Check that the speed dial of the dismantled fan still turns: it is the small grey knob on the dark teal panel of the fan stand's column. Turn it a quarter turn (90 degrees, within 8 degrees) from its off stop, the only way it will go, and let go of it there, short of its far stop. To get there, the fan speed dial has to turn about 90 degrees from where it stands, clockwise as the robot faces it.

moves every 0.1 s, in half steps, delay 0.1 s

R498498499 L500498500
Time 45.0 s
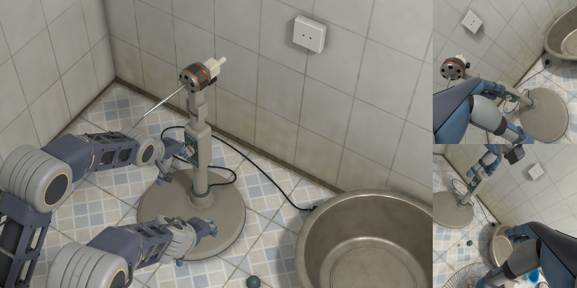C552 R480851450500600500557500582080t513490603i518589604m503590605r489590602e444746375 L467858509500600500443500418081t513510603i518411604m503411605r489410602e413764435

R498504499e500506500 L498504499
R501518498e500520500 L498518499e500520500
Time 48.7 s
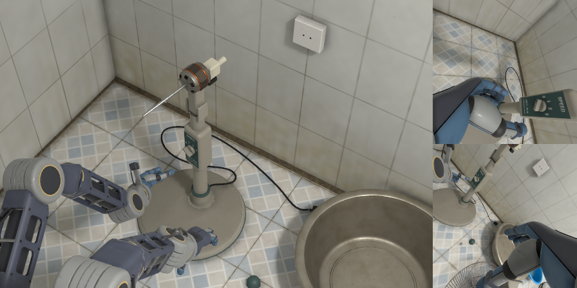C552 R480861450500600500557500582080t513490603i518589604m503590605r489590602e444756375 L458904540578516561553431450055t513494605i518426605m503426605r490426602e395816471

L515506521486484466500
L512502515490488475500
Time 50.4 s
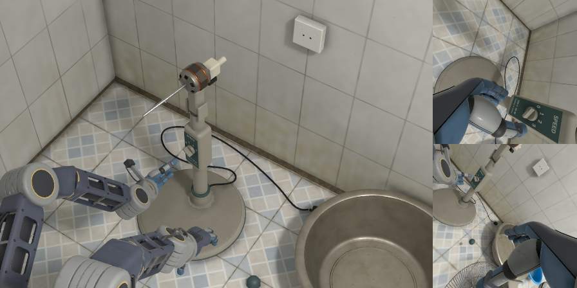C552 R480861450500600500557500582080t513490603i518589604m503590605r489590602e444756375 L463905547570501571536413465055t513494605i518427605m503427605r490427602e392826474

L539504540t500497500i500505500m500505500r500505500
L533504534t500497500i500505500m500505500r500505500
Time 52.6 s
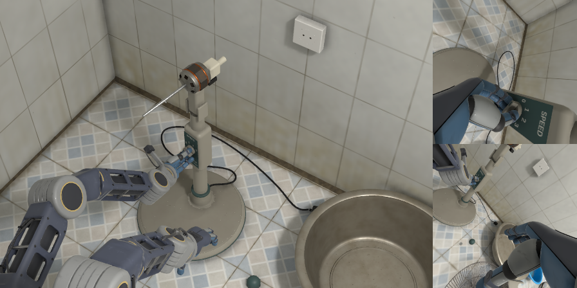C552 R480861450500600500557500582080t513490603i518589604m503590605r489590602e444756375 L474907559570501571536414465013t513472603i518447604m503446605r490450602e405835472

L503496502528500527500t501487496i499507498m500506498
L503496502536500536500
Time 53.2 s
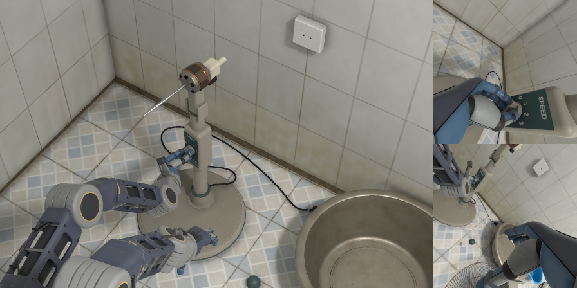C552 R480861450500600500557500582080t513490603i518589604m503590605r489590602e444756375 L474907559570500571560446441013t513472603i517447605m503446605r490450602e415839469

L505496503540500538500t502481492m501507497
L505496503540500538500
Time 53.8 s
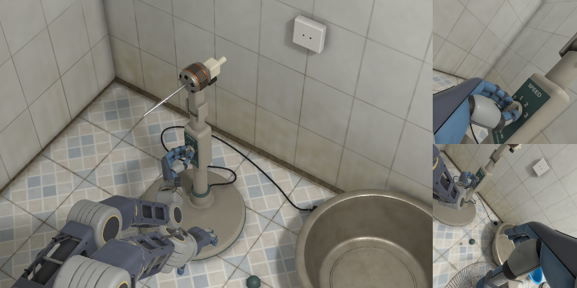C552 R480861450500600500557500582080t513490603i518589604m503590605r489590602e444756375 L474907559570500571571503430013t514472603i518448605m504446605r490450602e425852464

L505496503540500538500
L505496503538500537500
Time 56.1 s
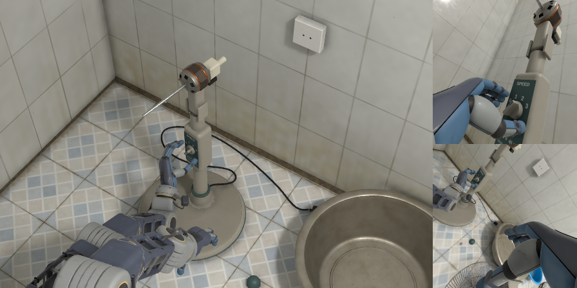C552 R480861450500600500557500582080t513490603i518589604m503590605r489590602e444756375 L473907559570500571560554441053t512493604i518427605m503428605r490430603e425869460

Lm500499500
hold
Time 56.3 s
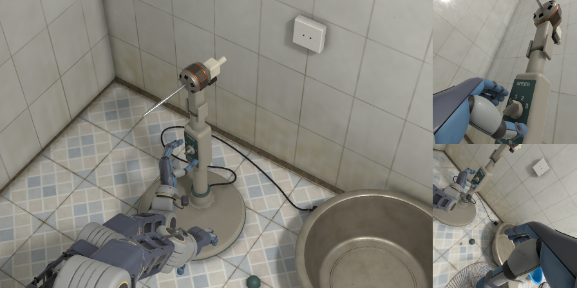C552 R480861450500600500557500582080t513490603i518589604m503590605r489590602e444756375 L473907559570500571560554441056t513495604i518426605m503427605r489426602e425869460

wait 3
L498496496
L495494490
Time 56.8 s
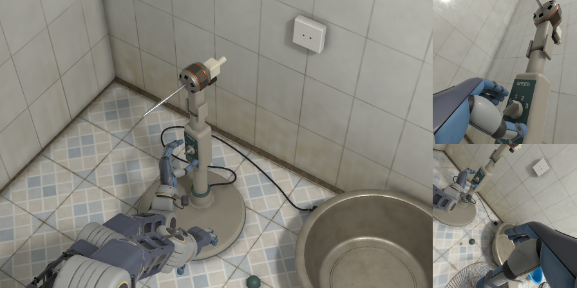C552 R480861450500600500557500582080t513490603i518589604m503590605r489590602e444756375 L473908559570500571560554441056t513495604i518427605m503427605r489426602e425869460

L486490477
L473488460
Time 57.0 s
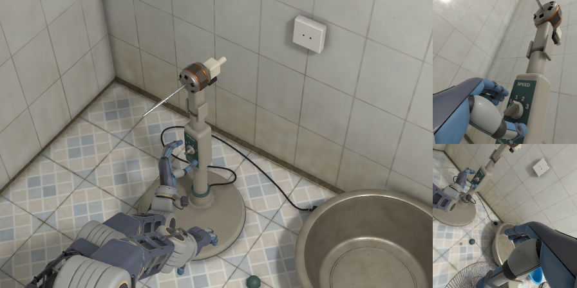C552 R480861450500600500557500582080t513490603i518589604m503590605r489590602e444756375 L473907558570500571560554441056t513495604i518427605m503427605r489426602e426867461

L462484446
L454484437
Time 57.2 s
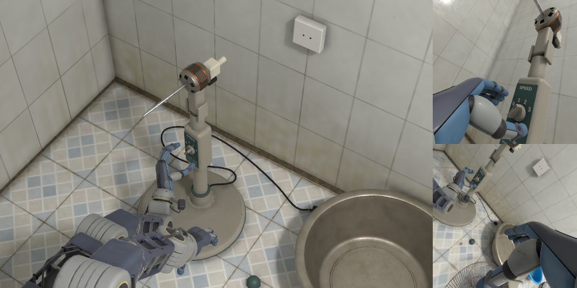C552 R480861450500600500557500582080t513490603i518589604m503590605r489590602e444756375 L470906554570500571560554441056t513495604i518427605m503427605r489426602e426860462

L453484439
L460486447
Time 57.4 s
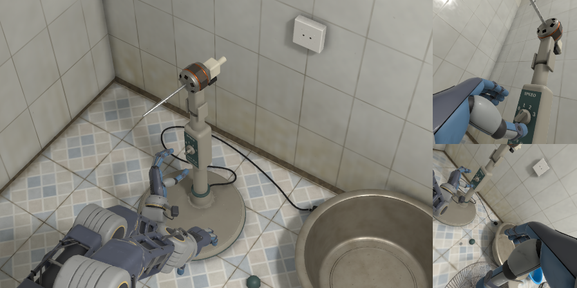C552 R480861450500600500557500582080t513490603i518589604m503590605r489590602e444756375 L466905547570500571560554441056t513495604i518427605m503427605r489426602e427852463

L473490464
hold
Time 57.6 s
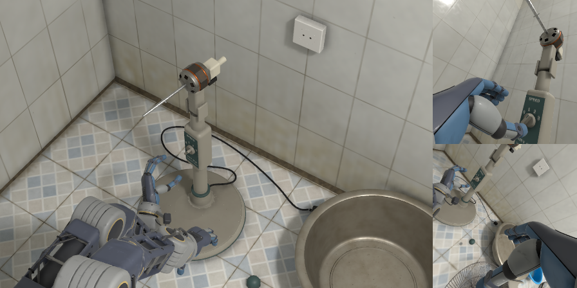C552 R480861450500600500557500582080t513490603i518589604m503590605r489590602e444756375 L461903541570500571560554440056t513495604i518427605m503427605r489426602e427846464

L497498498
hold
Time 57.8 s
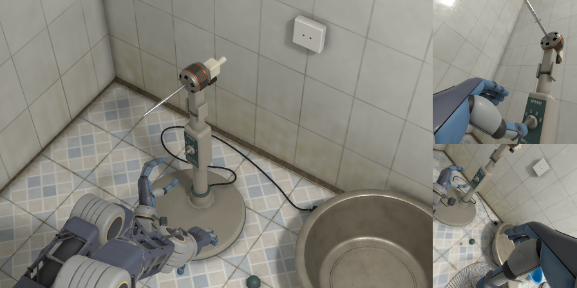C552 R480861450500600500557500582080t513490603i518589604m503590605r489590602e444756375 L460903539570500571560554441056t513495604i518427605m503427605r489426602e426845464

hold
hold
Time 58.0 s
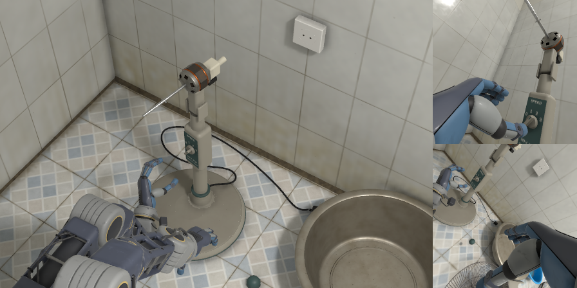C552 R480861450500600500557500582080t513490603i518589604m503590605r489590602e444756375 L460903539570500571560554441056t513495604i518427605m503427605r489426602e426845464

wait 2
L497498501
hold
L500498500
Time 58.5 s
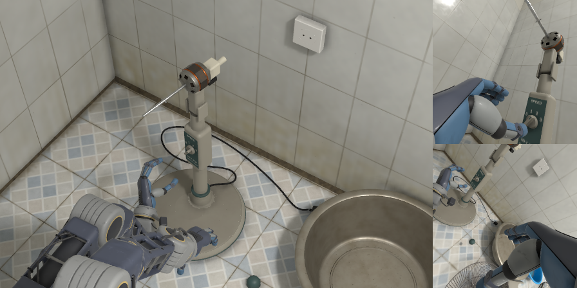C552 R480861450500600500557500582080t513490603i518589604m503590605r489590602e444756375 L460903539570500571560554441056t513495604i518427605m503427605r489426602e426845464

hold
hold
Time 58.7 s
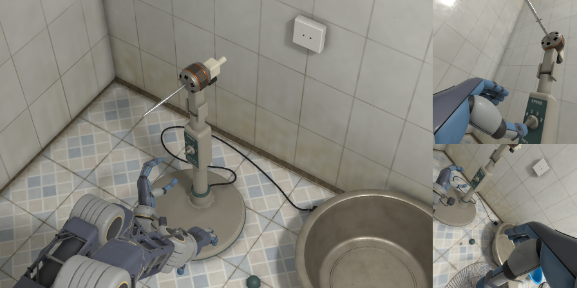C552 R480861450500600500557500582080t513490603i518589604m503590605r489590602e444756375 L459903539570500571560554441056t513495604i518427605m503427605r489426602e426845464

hold
hold
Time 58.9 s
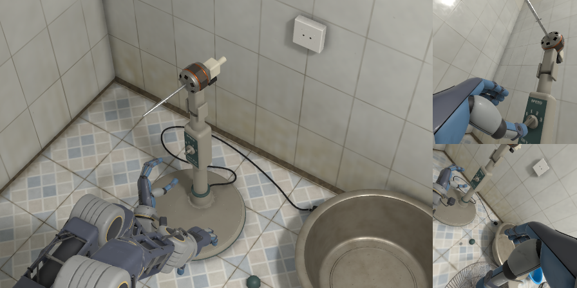C552 R480861450500600500557500582080t513490603i518589604m503590605r489590602e444756375 L460903539570500571560554441056t513495604i518427605m503427605r489426602e426845464

hold
hold
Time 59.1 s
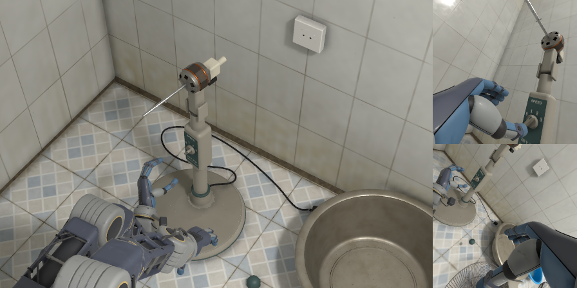C552 R480861450500600500557500582080t513490603i518589604m503590605r489590602e444756375 L460903539570500571560554441056t513495604i518427605m503427605r489426602e426845464

hold
hold
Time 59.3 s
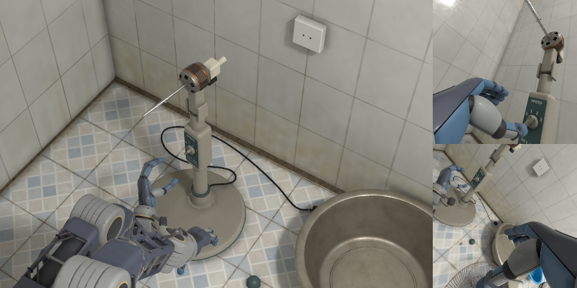C552 R480861450500600500557500582080t513490603i518589604m503590605r489590602e444756375 L460903539570500571560554441056t513495604i518427605m503427605r489426602e426845464

done
